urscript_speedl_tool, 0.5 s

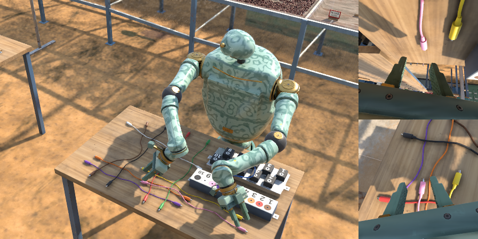R -97 1277 1279, -64 77 1, 0 0 100, 44. L 296 1280 1042, 42 75 -51, 77 -1 63, 44. Base. Camera 1341, 2 61 80, 100 -4 0

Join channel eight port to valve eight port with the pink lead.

speedl(in_tool([0.000, 0.000, 0.000, 0.00, 0.00, 0.00]), a=5) # right
rq_move(153) # right
speedl(in_tool([0.002, 0.000, 0.003, 0.00, 0.00, 0.00]), a=5) # left
rq_move(154) # left
set_base([0.000, 0.000, 0.000])
